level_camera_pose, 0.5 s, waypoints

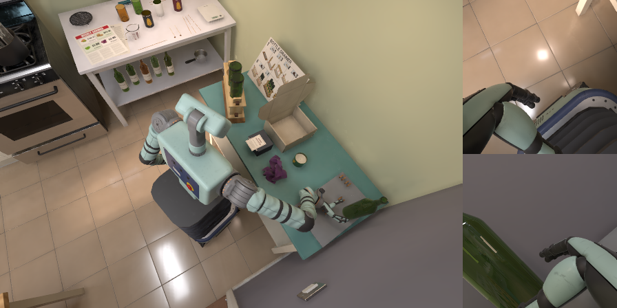R 646 1156 235, 100 0 6, 6 0 -100, 81, tips 13 -11 103, 18 88 105, 3 90 105. L -288 1568 593, 64 62 -46, 42 -78 -46, 81, tips 13 10 103, 18 -89 104, 3 -90 105. Base. Camera 2036, 4 90 43, 100 -4 0
R662789309600500506506500400081t500500500i500500500m500500500 L428892398564562454542422454081t500500500i500500500m500500500 B500500500

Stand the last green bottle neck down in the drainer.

R677789309600500506506500400081i500501500m501500500
